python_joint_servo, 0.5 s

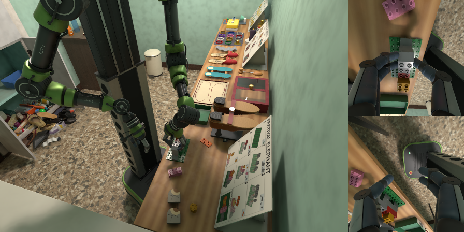R joints -46 -47 116 -40 -46 -111, 191 -179 92, 0 0 -100, -100 0 0, 54, tips 0 -36 145, 12 35 146, -12 35 147. L joints -40 3 79 38 -100 67, 311 -62 81, -3 0 -100, -89 -45 2, 25, tips 0 20 144, 12 -22 146, -12 -21 146. Torso joints 816. Base. Camera 803 -516 869, -54 52 -66, 74 67 -8
right.servo_j([-0.810, -0.818, 2.023, -0.693, -0.811, -1.946])
right.gripper.move(0.054)
right.move_thumb(0.000, -0.036, 0.145)
right.move_index(0.012, 0.035, 0.146)
right.move_middle(-0.012, 0.035, 0.147)
left.servo_j([-0.696, 0.051, 1.387, 0.657, -1.743, 1.177])
left.gripper.move(0.025)
left.move_thumb(0.000, 0.020, 0.144)
left.move_index(0.012, -0.022, 0.146)
left.move_middle(-0.012, -0.021, 0.146)
torso.move(0.816)
base.move(0.000, 0.000, 0.000)

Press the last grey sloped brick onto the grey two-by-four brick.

right.servo_j([-0.811, -0.818, 2.023, -0.693, -0.811, -1.945])
right.move_middle(-0.012, 0.036, 0.147)
left.servo_j([-0.695, 0.051, 1.394, 0.662, -1.753, 1.181])
left.gripper.move(0.030)
left.move_thumb(0.000, 0.024, 0.144)
left.move_index(0.012, -0.025, 0.146)
left.move_middle(-0.012, -0.025, 0.146)
